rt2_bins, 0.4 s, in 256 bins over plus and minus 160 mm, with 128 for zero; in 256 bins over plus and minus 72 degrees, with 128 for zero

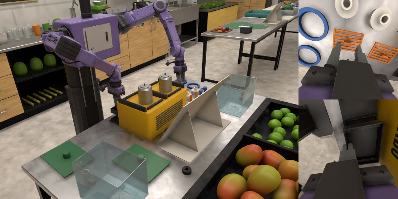R 304 -65 69, -1 0 -100, 100 -1 -1, 2. L 422 432 68, 13 1 -99, 4 -100 0, 40. Base. Camera 1255 -886 718, -58 68 -45, 77 64 -4

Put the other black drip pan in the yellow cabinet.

0 134 127 108 129 128 129 254 128 128 128 128 128 128 147 128 128 128
